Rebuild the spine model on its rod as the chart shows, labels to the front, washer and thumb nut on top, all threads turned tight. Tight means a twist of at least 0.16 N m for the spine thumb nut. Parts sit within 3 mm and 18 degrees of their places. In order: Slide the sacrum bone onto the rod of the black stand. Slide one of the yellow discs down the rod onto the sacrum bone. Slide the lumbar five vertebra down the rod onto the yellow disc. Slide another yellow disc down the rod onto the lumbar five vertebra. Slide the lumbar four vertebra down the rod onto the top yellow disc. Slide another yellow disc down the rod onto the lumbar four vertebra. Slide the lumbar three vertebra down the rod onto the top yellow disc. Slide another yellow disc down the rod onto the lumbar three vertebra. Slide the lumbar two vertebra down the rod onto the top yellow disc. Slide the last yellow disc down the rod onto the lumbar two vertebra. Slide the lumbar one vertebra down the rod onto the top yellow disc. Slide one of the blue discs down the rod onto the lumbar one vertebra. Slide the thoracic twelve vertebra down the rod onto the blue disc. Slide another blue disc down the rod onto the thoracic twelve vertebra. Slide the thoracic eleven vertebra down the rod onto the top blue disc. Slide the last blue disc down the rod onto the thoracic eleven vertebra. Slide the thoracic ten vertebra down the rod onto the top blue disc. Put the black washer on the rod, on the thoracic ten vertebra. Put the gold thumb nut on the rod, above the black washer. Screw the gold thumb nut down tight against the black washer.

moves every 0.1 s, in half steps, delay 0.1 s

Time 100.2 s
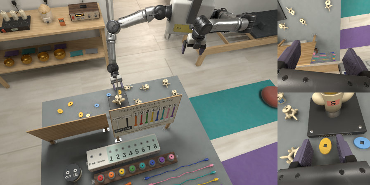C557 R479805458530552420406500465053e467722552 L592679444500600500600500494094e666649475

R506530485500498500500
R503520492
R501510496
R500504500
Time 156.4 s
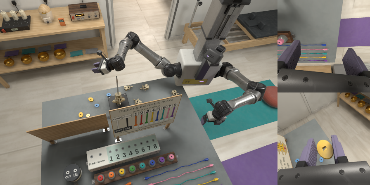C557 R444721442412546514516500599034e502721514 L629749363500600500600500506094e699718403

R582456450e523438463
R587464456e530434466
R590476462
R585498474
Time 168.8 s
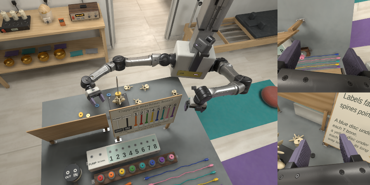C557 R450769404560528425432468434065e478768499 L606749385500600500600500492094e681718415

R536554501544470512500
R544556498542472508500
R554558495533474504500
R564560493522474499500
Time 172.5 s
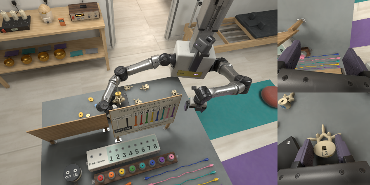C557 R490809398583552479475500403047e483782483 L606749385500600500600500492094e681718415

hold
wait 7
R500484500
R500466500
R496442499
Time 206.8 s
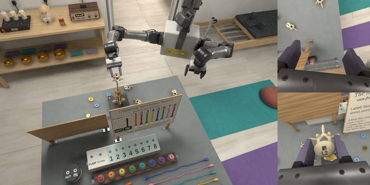C557 R481722428524552418404500472044e474728541 L606721434500600500598500481094e666706480

R500556500
R500574502
R500588502
R500592500
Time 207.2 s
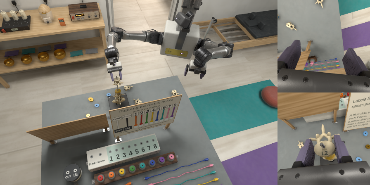C557 R481734428523552418404499472044e471733544 L606721434500600500598500481094e666706480

R500588500e487528512
R500578500
R500558502
R500540500
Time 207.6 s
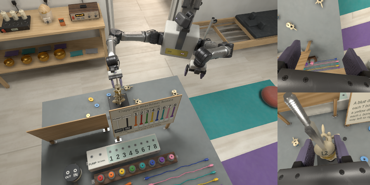C557 R481753428524552418404500472044e468740547 L606721434500600500598500481094e666706480

R500526500
R500518500
hold
R500502500
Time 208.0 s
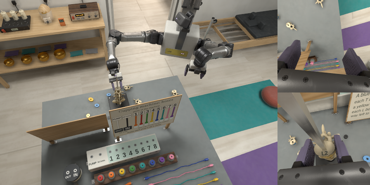C557 R481759428524552418404500472044e467743547 L606721434500600500598500481094e666706480

hold
hold
R500502500500500500520
hold
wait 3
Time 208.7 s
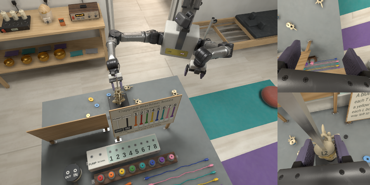C557 R481760428524552418404500472049e467743547 L606721434500600500598500481094e666706480

R500498500
hold
hold
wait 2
R497498508
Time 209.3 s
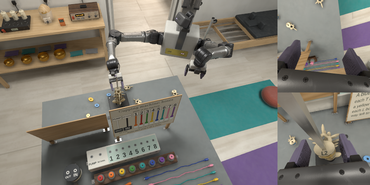C557 R481760428524552418404500472064e467743547 L606721434500600500598500481094e666706480

R493492521
R483492535
R466496549500502500500
R451508553500508500500
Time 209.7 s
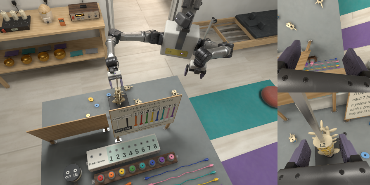C557 R478758433523552418404499472064e465744551 L606721434500600500598500481094e666706480

R437522545500516500500
R425540530502526500500
R414552520502536500500e494510527
R407562515500540500500
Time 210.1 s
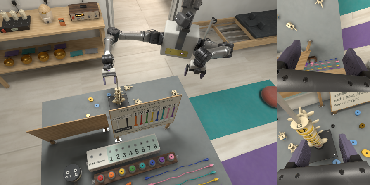C557 R463765442510552415401500488064e462748562 L606721434500600500598500481094e666706480

R406564509498542500500
R408570505500542500500
R411570500500542500500
R415574497500542500500
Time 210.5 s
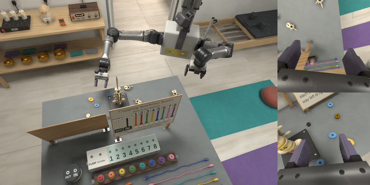C557 R442779444484552416402500519064e461751564 L606721434500600500598500481094e666706480

R421576495500540500500
R432574491500536502500
R452568488500530502500
R468556486500522500500
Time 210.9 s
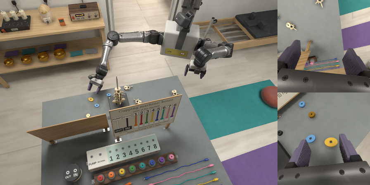C557 R426795443461552424411500545064e462754557 L606721434500600500598500481094e666706480

R482540486500512500500
R493524491
R497510496500502500500
hold
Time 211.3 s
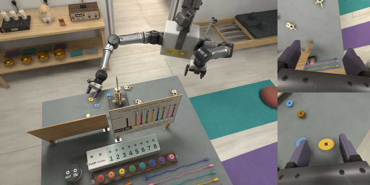C557 R423803440455552427415500552064e464758551 L606721434500600500598500481094e666706480

hold
R497508492500498500500
R492518487
R490528483500496500500
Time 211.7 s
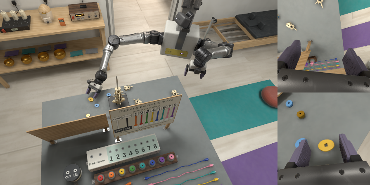C557 R422804439456552427415500552064e464758549 L606721434500600500598500481094e666706480

R489532481
R492530485
R495524491
R497514496
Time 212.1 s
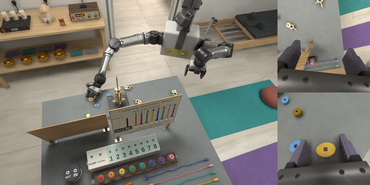C557 R420811436457552426414500551064e466761544 L606721434500600500598500481094e666706480

hold
hold
R500500500500500500470
hold
hold
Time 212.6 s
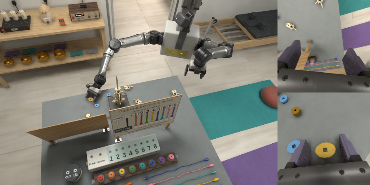C557 R420812436457552426414500551064e466762542 L606721434500600500598500481094e666706480

hold
hold
hold
hold
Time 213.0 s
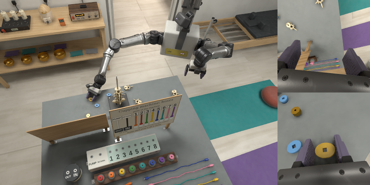C557 R420812436457552426414500551044e466762542 L606721434500600500598500481094e666706480

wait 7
R500486500
R502468500
R508444501500498500500
R514424502500496500500e495460521
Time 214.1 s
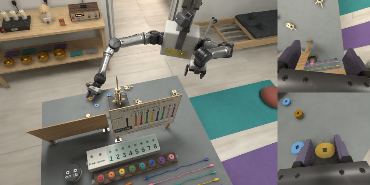C557 R420807436457552426414500551044e466760543 L606721434500600500598500481094e666706480

R526410500500490500500
R536402499500484500500
R543402502500480500500
R549402501500476500500
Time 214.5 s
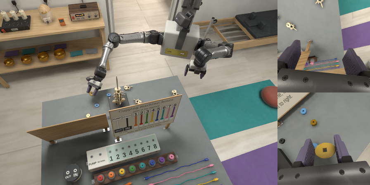C557 R427787436463552423410500543044e465752549 L606721434500600500598500481094e666706480

R551404501500476500500
R555404501500476500500e500472516
R555406501500474500500e502472512
R555406501500474500500e503476508
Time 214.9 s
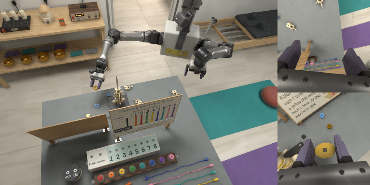C557 R438766436478552417403500525044e464746554 L606721434500600500598500481094e666706480

R553406503500476500500e504476501
R555406503500476500500e508472497
R555404501500474498500
R555404501500474498500
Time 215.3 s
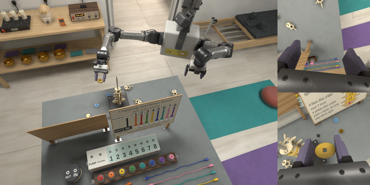C557 R450745437494552415400500507044e465741555 L606721434500600500598500481094e666706480

R556406498500476500500
R562412494500476500500
R569418487500476500500
R574428478500476500500
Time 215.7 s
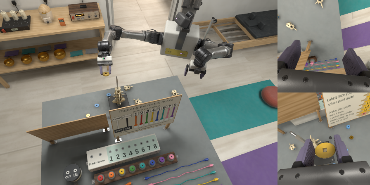C557 R463725436511552415401500488044e468734551 L606721434500600500598500481094e666706480

R570450468500480500500
R564474463500486500500
R548492467500492500500
R529500478e512488482
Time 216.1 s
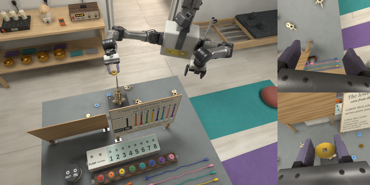C557 R478716429522552417403500474044e474728542 L606721434500600500598500481094e666706480

R513502488
R504500497
hold
hold
R500508500498498500500
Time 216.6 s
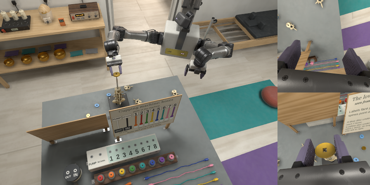C557 R481716427522552417403500474044e476726539 L606721434500600500598500481094e666706480

R500516500498496500500
R500520500
R500518500
R498514500
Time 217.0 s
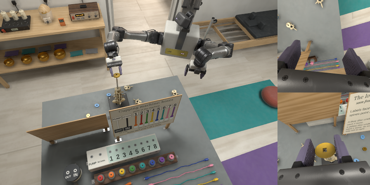C557 R481719427524551417404500472044e475728540 L606721434500600500598500481094e666706480

R500510500
R500506500
hold
hold
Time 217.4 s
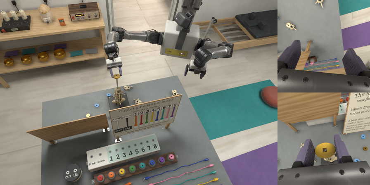C557 R481721427524551417404499472044e474729540 L606721434500600500598500481094e666706480

hold
R500512500
R500526500
R500538500
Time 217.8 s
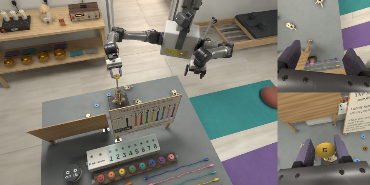C557 R481723427523551417404499472044e474730541 L606721434500600500598500481094e666706480

R500546500
R500564500
R500582500
R500590500e484532516
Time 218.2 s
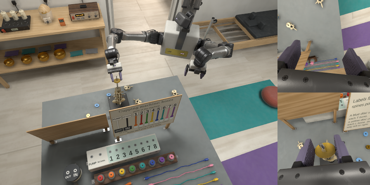C557 R481735427523551417404499472044e471735543 L606721434500600500598500481094e666706480

R500586500e486530516
R500566500e491522507
R500548500
R500530500
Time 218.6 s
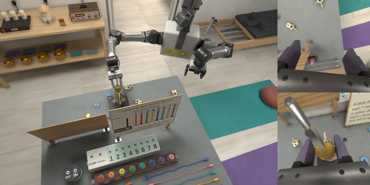C557 R481751427524551417404500472044e468741546 L606721434500600500598500481094e666706480

R500520500
R500510500
hold
hold
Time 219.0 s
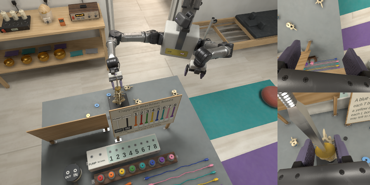C557 R481755427524551417404500472044e467743546 L606721434500600500598500481094e666706480

R500500500500500500518
hold
hold
hold
R500500500
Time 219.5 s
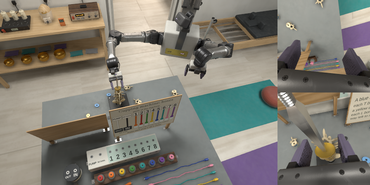C557 R481755427524551417404500472062e467743546 L606721434500600500598500481094e666706480

hold
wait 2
R497498508
R495492519
R491484540
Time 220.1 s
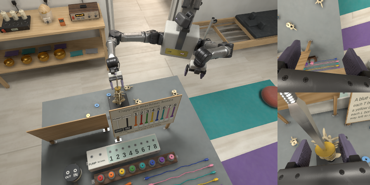C557 R480755428524551417404500472062e467743547 L606721434500600500598500481094e666706480

R492476560
R498472577
R510466589502498500500
R526466585504498499500
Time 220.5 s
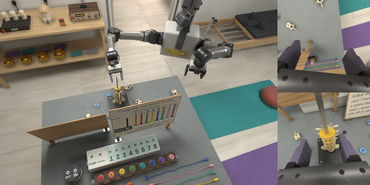C557 R480749442523551417404499472062e464744558 L606721434500600500598500481094e666706480

R540470569
R554478541504498501500
R566482509504498501500e505476493
R576488478504498501500
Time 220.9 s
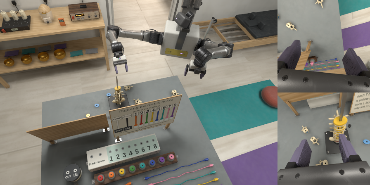C557 R489744455524553419404500472062e462746568 L606721434500600500598500481094e666706480

R580494453504498501500
R587504446506496501500
R592514451506496501500
R595524469504498501500e525466446
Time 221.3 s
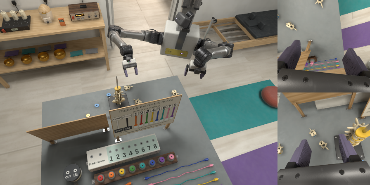C557 R507743445525557422405500470062e465738557 L606721434500600500598500481094e666706480

R599532486504498501500e524468456
R597538503504498501500e521476463
R595542513504498501500e519484465
R592546524506498501500e518486469
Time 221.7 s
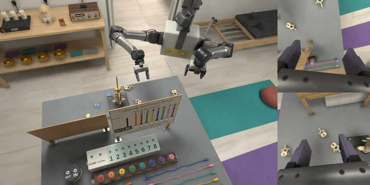C557 R529751443525560424405500468062e471731546 L606721434500600500598500481094e666706480

R591548530506498501500e520486467
R589548532504498501500e523486463
R589548532504496501500e527488458
R589550530506496501500e532490451
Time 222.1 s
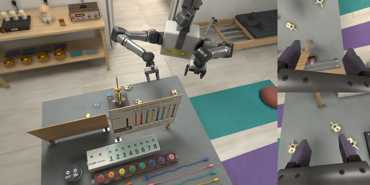C557 R549761450525563426406500467062e475728539 L606721434500600500598500481094e666706480

R589548530506498501500e539494442
R589548532504498501500e544496437
R589548532504498501500e550494435
R589550530506498501500e557498432
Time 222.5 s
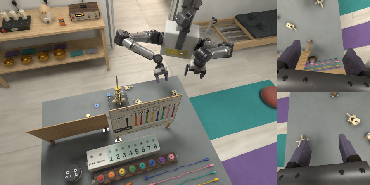C557 R568772456526566429406500465062e483726527 L606721434500600500598500481094e666706480

R589552528506498501500e563504429
R586558527504496501500e569514428
R582564521504496501500e571524428
R569570515504498501500e566534435
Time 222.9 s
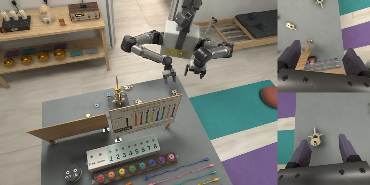C557 R587784462527568432407500464062e497727511 L606721434500600500598500481094e666706480

R553568503e553540446
R534560495502500502500
R515544494
R505526495
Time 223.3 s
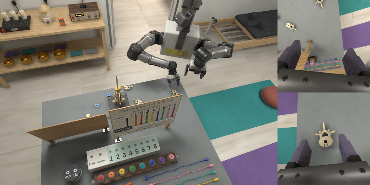C557 R598798463526570434407500463062e509735499 L606721434500600500598500481094e666706480

hold
R500502498
hold
hold
